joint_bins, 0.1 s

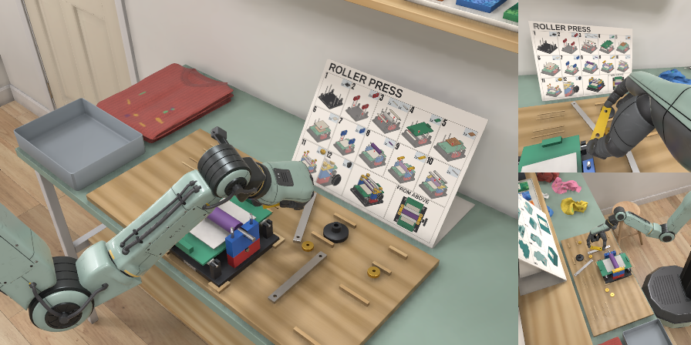R joints 10 14 110 17 -80 21, 674 -1 173, 17 44 -88, 95 -32 2, 50, tips 20 8 149, 19 100 150, 8 54 76, -13 51 67. Torso joints 675. Base. Camera 174 -765 965, 40 67 -62, 84 -54 -4

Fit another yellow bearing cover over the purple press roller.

133 130 133 143 113 112 76 128 128 128 128 128 128 128 128 128 128 128 128 128 128 128 128
